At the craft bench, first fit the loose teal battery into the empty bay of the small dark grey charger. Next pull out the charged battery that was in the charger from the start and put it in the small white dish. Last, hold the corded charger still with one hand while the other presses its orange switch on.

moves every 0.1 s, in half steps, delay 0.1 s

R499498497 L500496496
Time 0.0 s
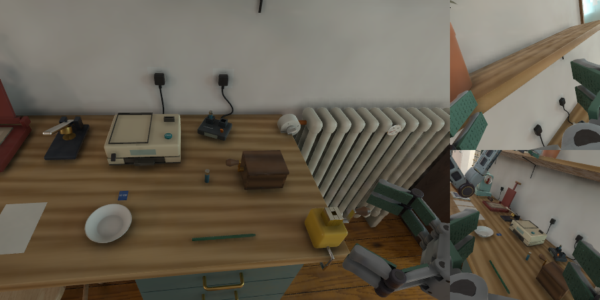C542 R556573299419508558558492581112e573610179 L418514396557507582582499443112e378601310

L507506495499502502500
L518520492498502503500
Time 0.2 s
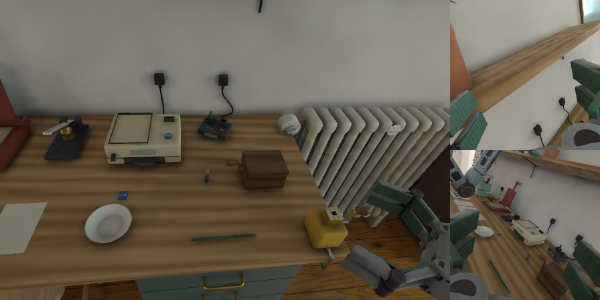C542 R556573299419508558558492581112e573610179 L418514396557507582582499443112e378601310

R502496497 L530538487496504507500
L542554483492508509500
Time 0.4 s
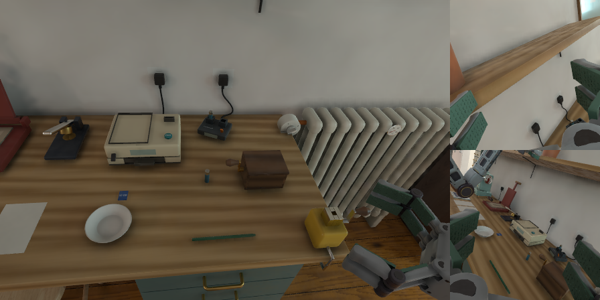C542 R556573299419508558558492581112e573610179 L421517396558509581582500442112e378602309

L554568482490510513500
L559578481489512515500
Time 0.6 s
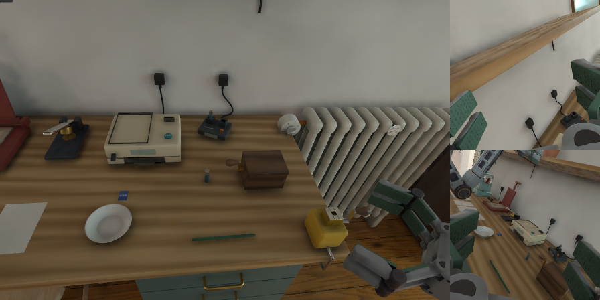C542 R556573299419508558558492581112e573610179 L426524394560514579580501439112e378604306

L562582480488514516500
L563582478487514518460
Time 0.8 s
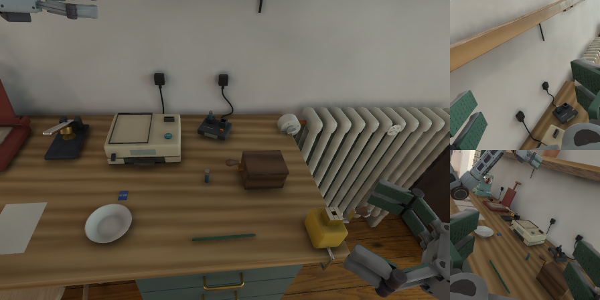C542 R556573299419508558558492581112e573610179 L432533393562521576577503436112e378607302

L563584478486514520460
L561584477486516520460
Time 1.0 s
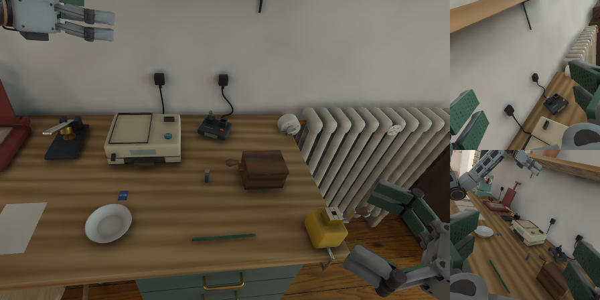C542 R556573299419508558558492581112e573610179 L439542391564529571573505432102e377608299

L561582477485516519468e494500494
L562582480485516519500e496496500
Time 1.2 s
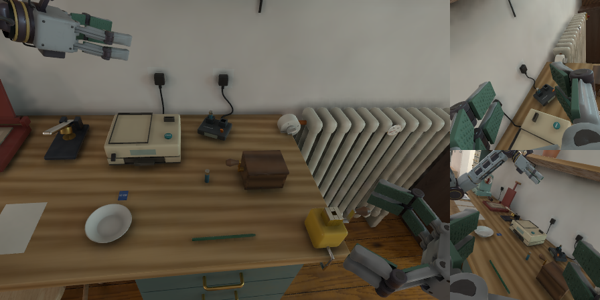C542 R556573299419508558558492581112e573610179 L446552389566537566569507427064e376608297

R499498497 L562582480485516522500e493492505
L560582479485516522500e491488511
